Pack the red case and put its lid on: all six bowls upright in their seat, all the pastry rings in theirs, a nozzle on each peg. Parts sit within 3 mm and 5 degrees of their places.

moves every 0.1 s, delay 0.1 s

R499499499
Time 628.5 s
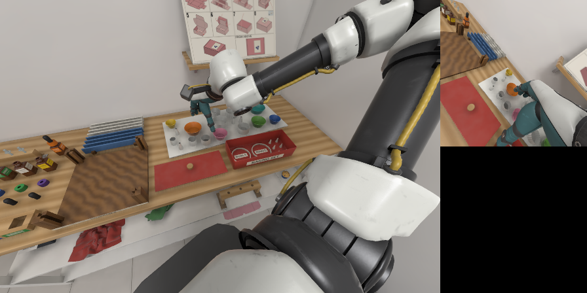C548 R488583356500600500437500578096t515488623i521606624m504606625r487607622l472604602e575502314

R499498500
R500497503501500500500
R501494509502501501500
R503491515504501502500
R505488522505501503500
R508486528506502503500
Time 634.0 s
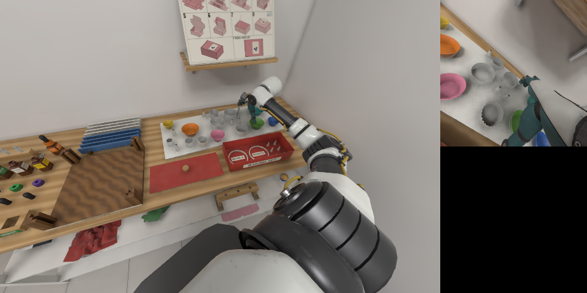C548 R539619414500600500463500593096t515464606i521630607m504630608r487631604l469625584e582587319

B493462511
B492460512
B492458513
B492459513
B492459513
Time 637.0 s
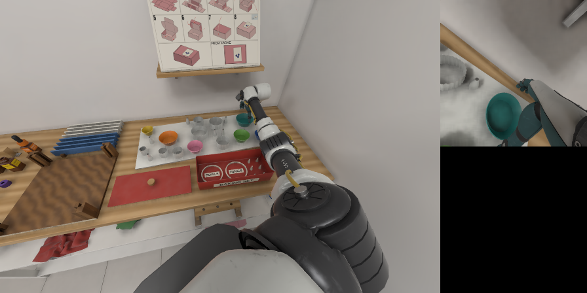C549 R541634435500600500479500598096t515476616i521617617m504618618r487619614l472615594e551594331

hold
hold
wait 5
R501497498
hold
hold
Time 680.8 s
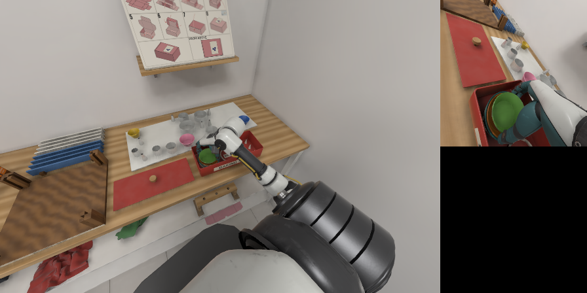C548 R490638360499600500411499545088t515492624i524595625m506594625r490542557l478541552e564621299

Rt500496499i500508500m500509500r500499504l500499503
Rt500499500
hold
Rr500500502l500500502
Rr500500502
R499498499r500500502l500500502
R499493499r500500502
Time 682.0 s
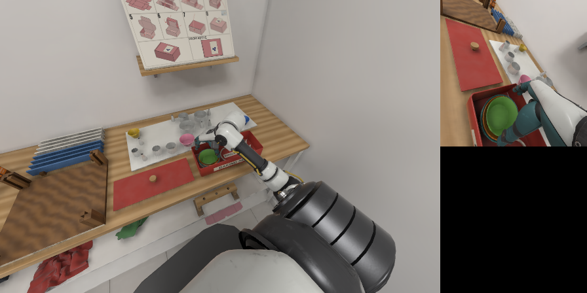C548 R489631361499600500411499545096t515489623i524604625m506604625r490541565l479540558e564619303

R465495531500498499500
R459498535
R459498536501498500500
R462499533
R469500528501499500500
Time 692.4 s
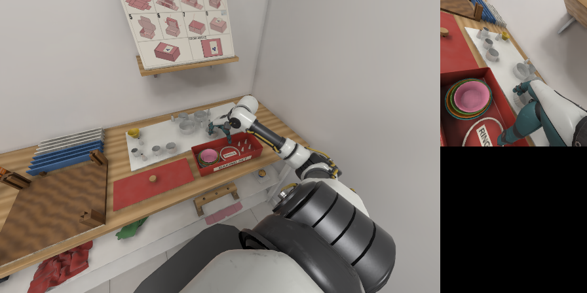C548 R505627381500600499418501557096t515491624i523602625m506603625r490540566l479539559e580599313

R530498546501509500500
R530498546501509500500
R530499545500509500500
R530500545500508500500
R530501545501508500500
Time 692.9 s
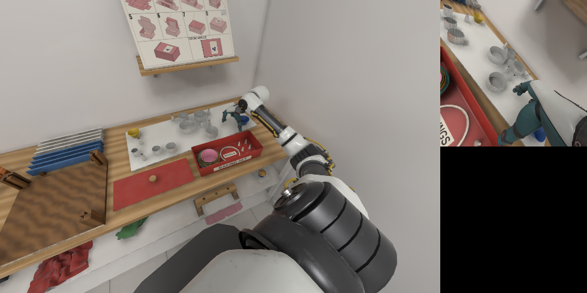C549 R521627405500600499428500569096t515491624i523602625m506603625r490540566l479539559e576596319

R530502544501508499500
R528503541501508499500
R524504536501507499500
R519505529501506499500
R515506522501505499500
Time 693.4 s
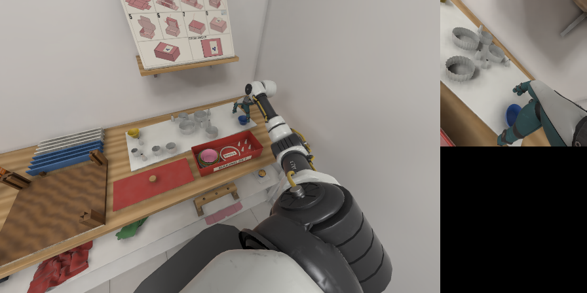C549 R535629426499600499437500578096t515491624i523602625m506603625r490540566l479539559e560593329

R511506516
R508507512501502499500
R505508507500502500500
R503507503
R501503500
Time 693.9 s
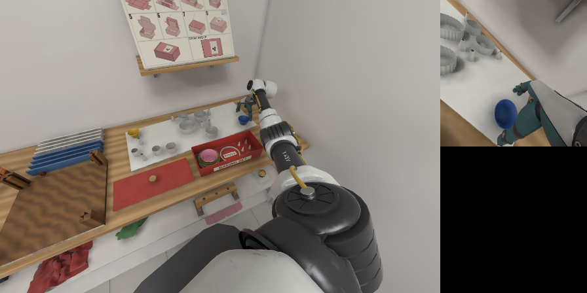C549 R540634434500600499441500581096t515491624i523602625m506603625r490540566l479539559e550586336

hold
R500498497501500499500
hold
hold
hold
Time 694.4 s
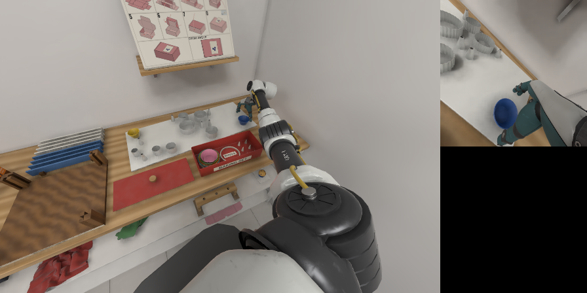C549 R540635434500600500441500581096t515491624i523602625m506603625r490540566l479539559e548585336

hold
R500497496
R500496495
hold
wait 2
R500501497t500504501i500497501m500497500
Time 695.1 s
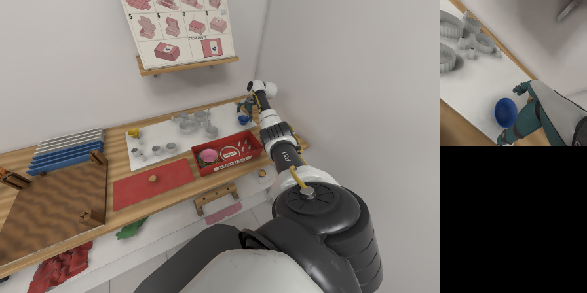C549 R540634434500600500442500581096t515491624i523602625m506603625r490540566l479539559e549586335

R501506497t500506501i500494501m500495500
R501510497i500495500
R500511497t500501500i500501500m500499500
R499509497t500505501i500499500m500498500r500500498l500500499
R499505497t500501500i500499500m500499500r499500500l501500500
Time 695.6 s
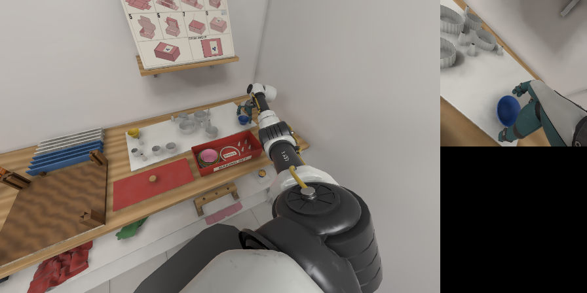C549 R541639434500600500441500581088t515496625i523599626m506599625r490540566l479539559e548586336

Rt500506501i500496500m500496500r500500498l500500499
Ri500498500r500500497l500500497
Rt500497499i500502499m501500500r500500501l500500501
Rt500500499i501500500m500499500r500500501l500500501
Rt500496499i500501500m500501500r500500502
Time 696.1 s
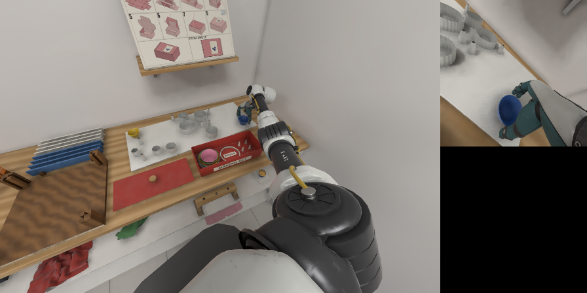C549 R540641434500600500441500581081t515500625i523596625m506596625r490540565l479539558e548586336

Rt500503500i500495500m500495500r500500501l500500501
Rt500503500i500496500
Rm500495500
Rt500503500i500496500m500495500
Rt500503500m500495500
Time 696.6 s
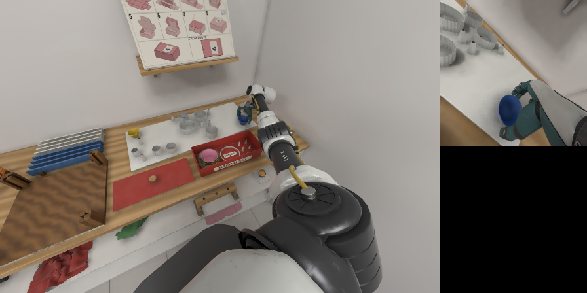C549 R541641434500600500441500581074t515502625i524592626m506591625r490540566l478539560e548586336

Rt500503500i500496500m500495500
Rt500503500i500496500m500495500
Rt500498500i500496500m500500499
Ri500496500m500501500
Rt500501500i500501500m500499500
Rt500508500i500499500m500496500r500500498l501500499
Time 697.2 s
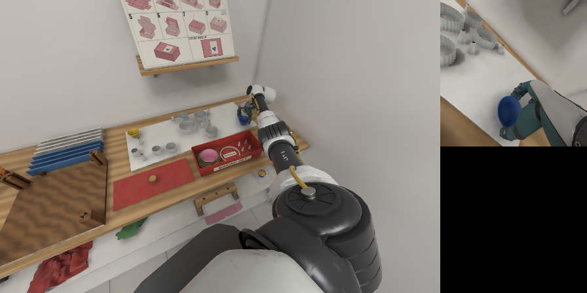C549 R541641434500600500441500581069t515502625i524586626m506587625r490540566l478539560e548586336

Rt500510500r500500497l501500497
R500494496t500507500i500497500
R499488496t500507500i500496500m500495499r500500497l500500497
R498479493t500506500r500500497l500500498
R494471489l500500498
R490468482500498500500t500507500m500496500r500500497l501501498
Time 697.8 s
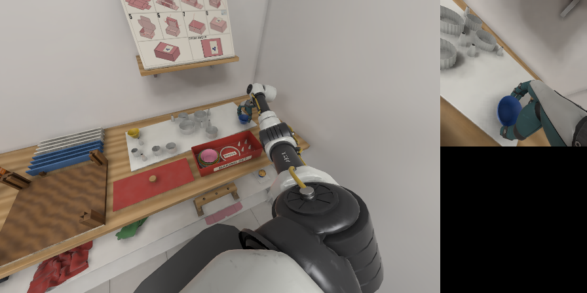C549 R540637433500600500442500581066t515504625i524586626m506585625r490540562l479539556e550588335

R485470474500497501500
R480473468500496501500i500498500r500501498l500501498
R474477460500496500500
R469481454500495500500
R466487449499494501500r499501499l500501499
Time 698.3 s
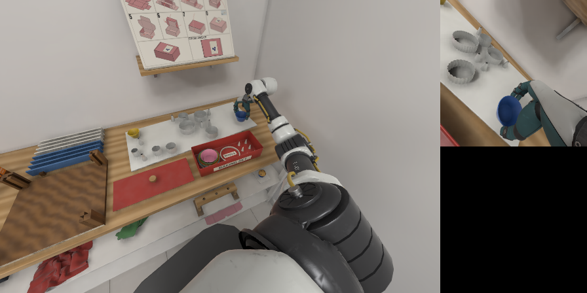C549 R532623421501600501438500578066t515504624i524586626m506585625r490541559l479541553e566593326

R466491449499494501500
R466494449499494501500
R466496449499494501500
R466498449499494500500
R465500449500494500500
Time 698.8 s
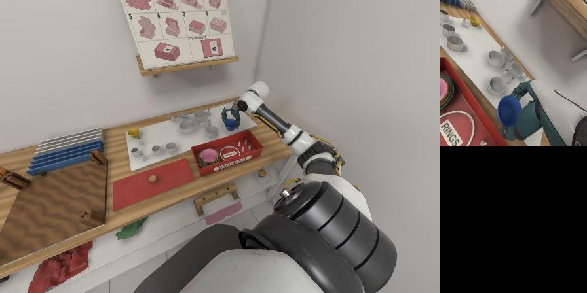C549 R515620396500600500430500572066t515505624i524586626m506585625r490542558l478542552e581592318

R465502449500494501500
R467503451499494501500
R469504455499495500500
R473506461500495500500
R477507468500496500500
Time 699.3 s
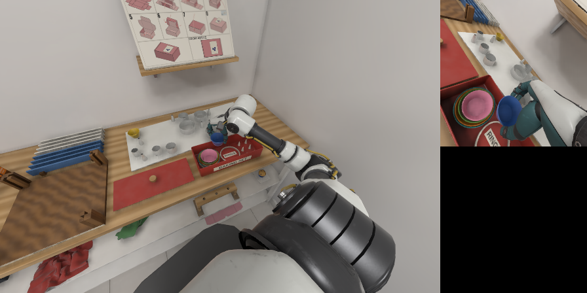C548 R499622371500600500423500564066t515505624i524586626m506585625r490542558l478542552e578603311

R483508475500497500500
R487509482499498500500
R491510488
R494509493500499500500
R496508495
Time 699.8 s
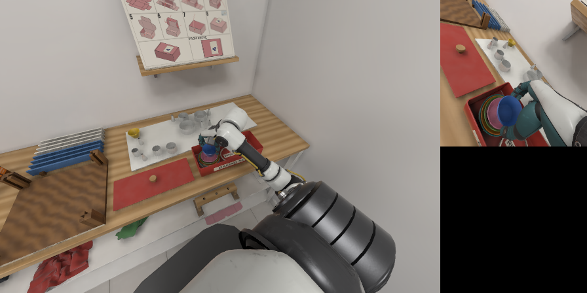C548 R492626360500600500421500561066t515505624i524586626m506585625r490542558l478542552e565618302

R498505497
hold
hold
Rt501507500i499497500r500501499
hold
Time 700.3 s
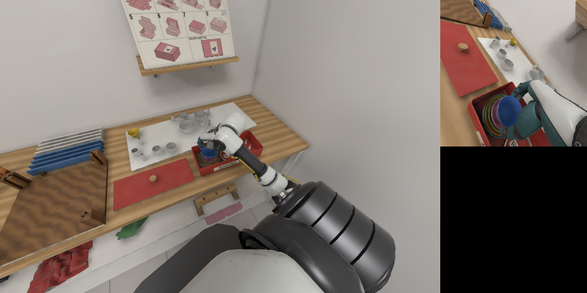C548 R491629359500600500420500560066t515505624i524586626m506585625r490542558l478542552e563621300

hold
hold
R498499501
hold
hold
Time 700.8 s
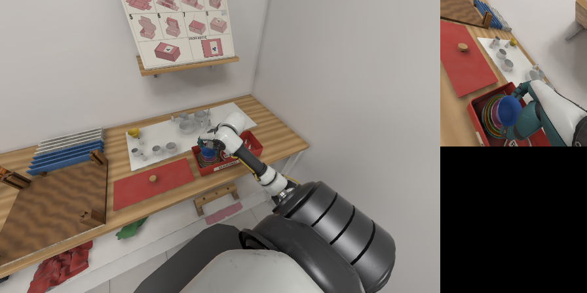C548 R491629359499600500420500560066t516505624i523586625m506585625r490542557l478542552e563621300

hold
R498503501
R497509502
R497513502
R498514500
R500511499
